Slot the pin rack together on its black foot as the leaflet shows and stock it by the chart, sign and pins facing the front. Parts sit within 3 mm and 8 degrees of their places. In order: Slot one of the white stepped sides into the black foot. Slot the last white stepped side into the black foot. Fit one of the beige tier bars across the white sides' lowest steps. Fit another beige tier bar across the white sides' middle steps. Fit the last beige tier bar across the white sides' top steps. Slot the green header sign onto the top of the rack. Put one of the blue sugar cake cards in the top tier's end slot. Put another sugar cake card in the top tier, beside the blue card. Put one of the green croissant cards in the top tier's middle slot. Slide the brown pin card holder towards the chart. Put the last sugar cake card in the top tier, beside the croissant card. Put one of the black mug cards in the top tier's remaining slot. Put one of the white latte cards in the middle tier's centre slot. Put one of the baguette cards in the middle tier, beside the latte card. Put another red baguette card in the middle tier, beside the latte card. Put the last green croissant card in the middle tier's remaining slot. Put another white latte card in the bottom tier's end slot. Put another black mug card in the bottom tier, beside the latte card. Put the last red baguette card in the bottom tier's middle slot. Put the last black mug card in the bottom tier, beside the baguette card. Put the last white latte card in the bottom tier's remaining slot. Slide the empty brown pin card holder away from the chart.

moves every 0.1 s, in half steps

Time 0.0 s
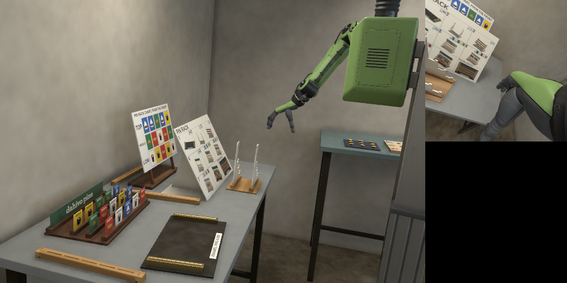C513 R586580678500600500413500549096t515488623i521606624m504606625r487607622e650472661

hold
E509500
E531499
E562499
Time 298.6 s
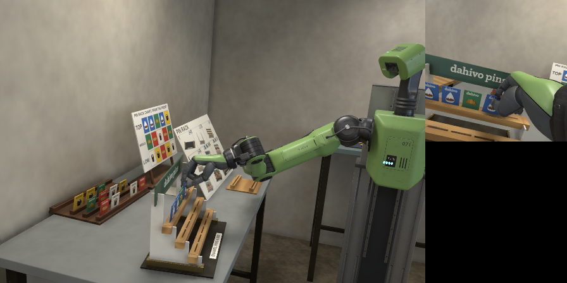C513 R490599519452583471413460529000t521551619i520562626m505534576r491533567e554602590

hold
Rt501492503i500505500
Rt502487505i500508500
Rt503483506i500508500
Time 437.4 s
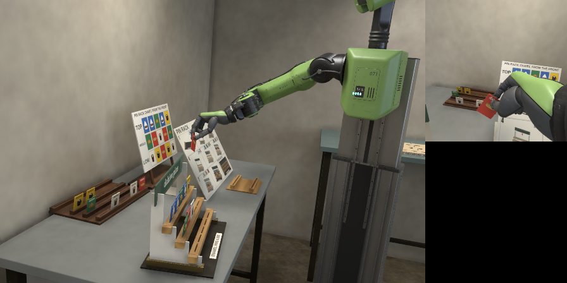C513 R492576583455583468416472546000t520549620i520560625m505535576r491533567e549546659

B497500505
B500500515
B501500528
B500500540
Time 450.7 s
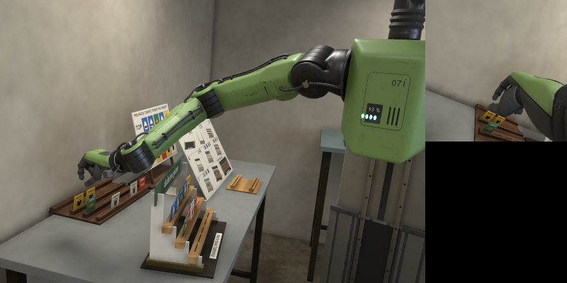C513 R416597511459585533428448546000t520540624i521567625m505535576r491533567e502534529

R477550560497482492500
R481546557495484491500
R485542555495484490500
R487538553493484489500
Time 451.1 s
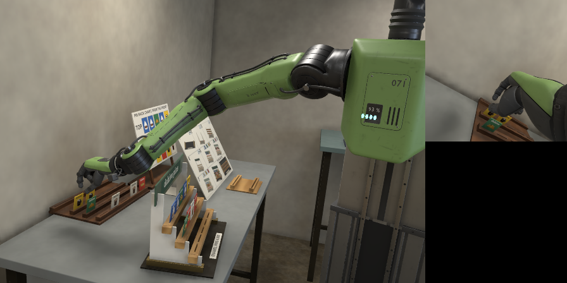C513 R412607524462589525419455538000t520540624i521567625m505535576r491533567e503532531

R489534553491484489500
R493530552491486489500
R499528552489488491500
R502522544491490491500
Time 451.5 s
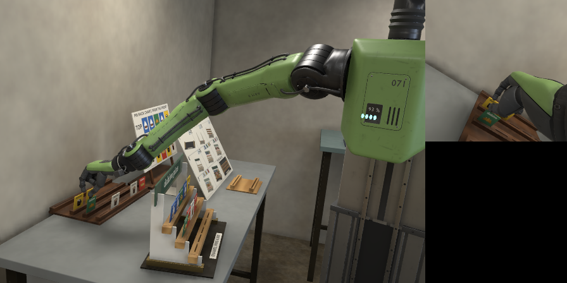C513 R411614535466593514413464533000t520540624i521567625m505535576r491533567e504532532

R503514536493492493500
R502506520496494496500
hold
R500500498500500500500
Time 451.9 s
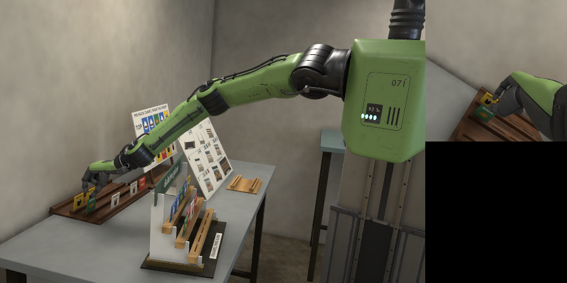C513 R411616538468594511411467530000t520540624i521567625m505535576r491533567e505532533

hold
hold
R502506500
R504512500
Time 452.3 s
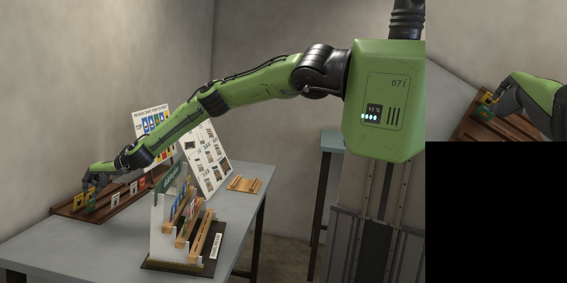C513 R412617538469594511411467530000t520540624i521567625m505535576r491533567e505533533

R506514499
R506514499500500500500
R502514498
R500514500500500500500
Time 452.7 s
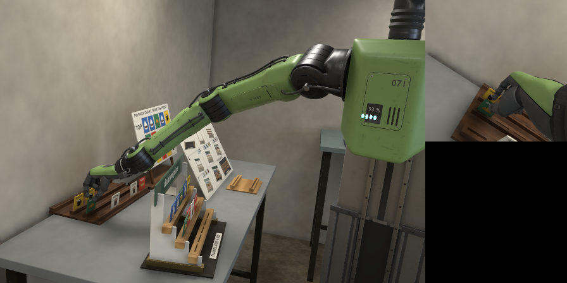C513 R412620538469595510410468531000t520540624i521567625m505535576r491533567e507537533

R496516502
R492516501
R494510501
hold
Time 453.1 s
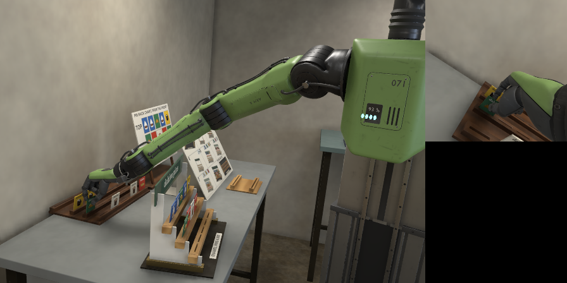C513 R411623538469595510411468531000t520540624i521567625m505535576r491533567e508543530

R500498500
hold
hold
Rt501508497i500493500
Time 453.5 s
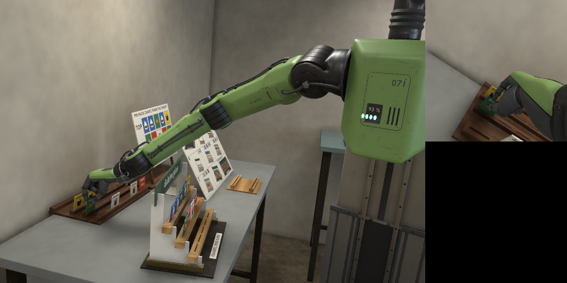C513 R411623538469595510411468531000t520541624i521567625m505535576r491533567e508542530

Ri500492500
hold
hold
Rt500504498i501496499
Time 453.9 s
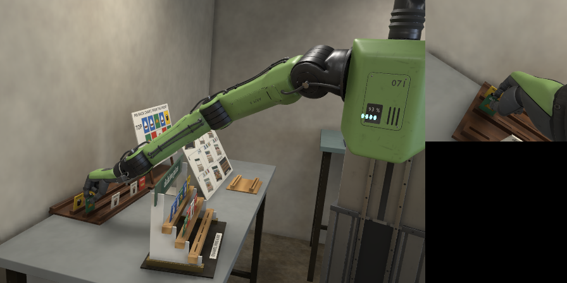C513 R411623538469595511411468531000t521547622i521561626m505535576r491533567e508542530

Rt500505497i501495499
Rt500506497i500494499
Rt500507496i499493498
hold
Rt500507497i499493497
hold
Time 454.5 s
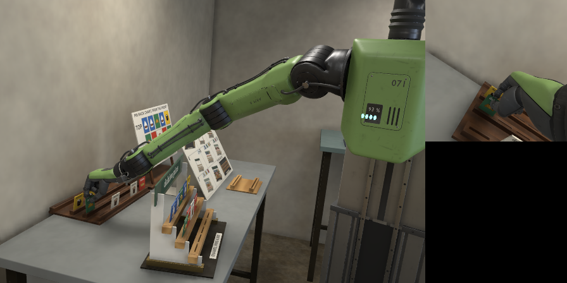C513 R411623538469595511411468531000t521548621i521560626m505535576r491533567e508542530

hold
R500490500
R500482500
R502474500500500502500
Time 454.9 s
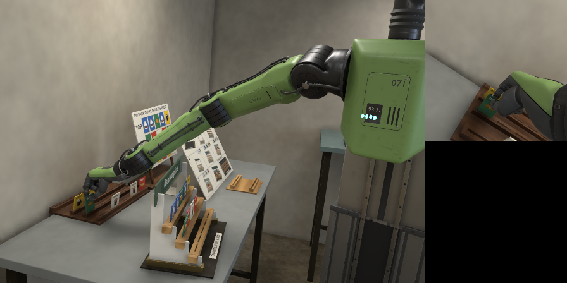C513 R411621539469594511411467531000t520548621i521560625m505535576r491533567e507540531

R501470492
R494468459508496503500
R488470427516494503500
R488468413518494504500
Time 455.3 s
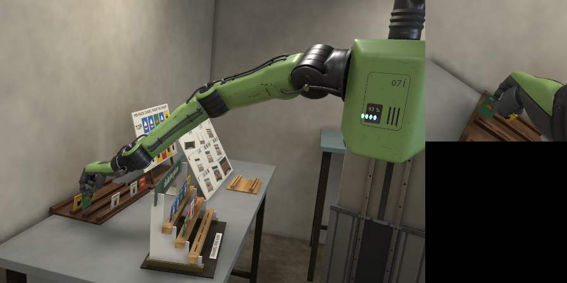C513 R410614531467593515411464527000t520548621i521560625m505535576r491533567e504534532

R490462411518494506500
R496460411516494503500
R500458414514496503500
R504456414512496503500
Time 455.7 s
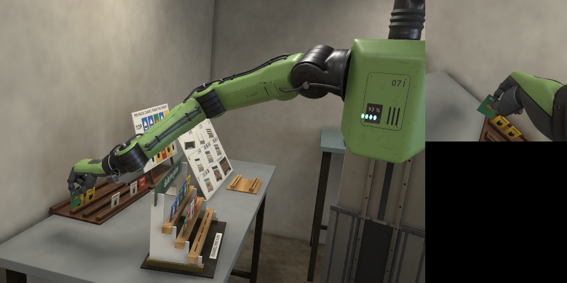C513 R408606512463589525411458519000t520548621i521560625m505535576r491533567e502534529

R508454414512496501500
R511454417510496501500
R515452419508494501500
R517452421506494499500
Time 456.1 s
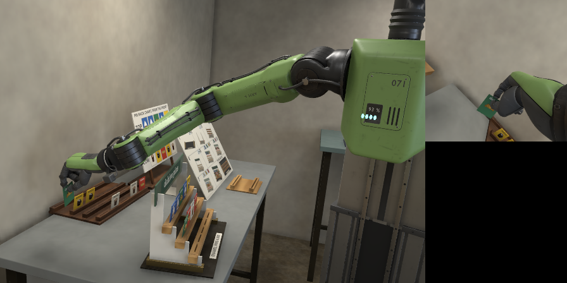C513 R410595494461587530411456512000t520548621i521560625m505535576r491533567e501537526

R519452421506494499500
R521450422504492498500
R523450424504490498500
R527450426502490498500
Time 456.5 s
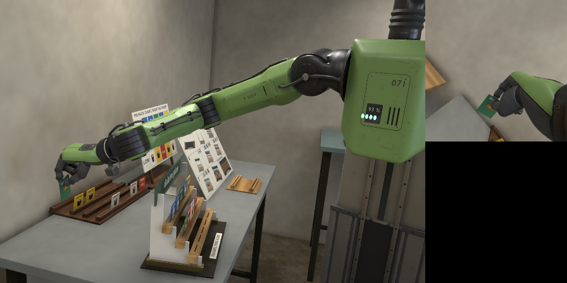C513 R415584477461586531410457505000t520548621i521560625m505535576r491533567e500542521

R528450428502490496500
R526454436502490496500
R523462450500492498500
R512480473500494500500
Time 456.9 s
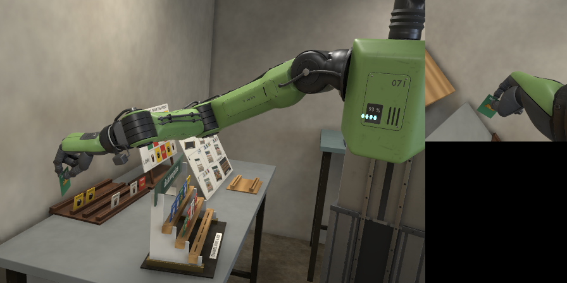C513 R420574463461587530409459499000t520548621i521560625m505535576r491533567e499547515

R503494492
R500500500
hold
hold
